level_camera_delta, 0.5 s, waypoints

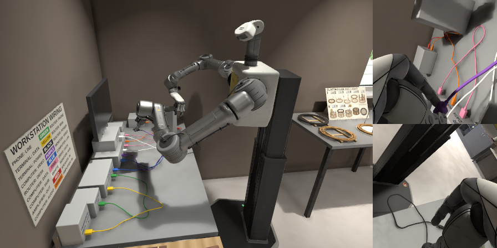R -50 558 1366, -15 98 -14, 69 0 -73, 17, tips 15 27 134, 16 74 135, 7 47 80, -11 44 71. L -295 576 1168, -53 85 8, -14 0 -99, 5, tips 16 -35 134, 17 -64 135, 7 -49 67, -11 -47 60. Base. Camera 776, 1 42 91, 100 -1 0

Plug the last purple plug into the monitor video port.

R500500500500500500501t500500500i500500500m500500500r500500499 L416531495501468501495t503475490i505525489r500501500 B500500500
